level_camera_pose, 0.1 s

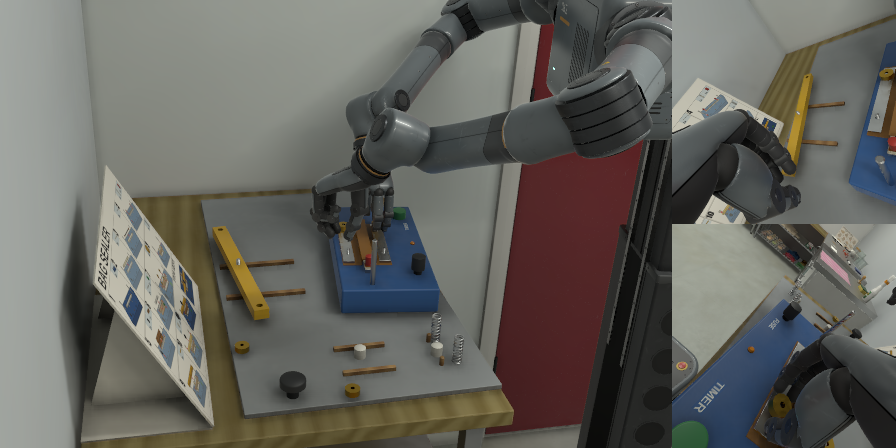R 110 748 1565, -1 100 1, 14 1 -99, 27, tips 17 25 123, 25 68 124, 6 68 124, -13 40 67. L 29 632 1281, 1 100 0, 84 -1 -55, 12, tips 16 -33 124, 25 -61 125, 6 -61 124, -13 -40 67. Base. Camera 840, 1 44 90, 100 -3 0
R528687641499600501514501401027t500500500i500500500m500500500r500500500 L507658570501600500584499445012t500500500i500500500m500500500r500500500 B500500500

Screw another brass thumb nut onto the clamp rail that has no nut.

R528687641499600500556501417026 Lr500500499
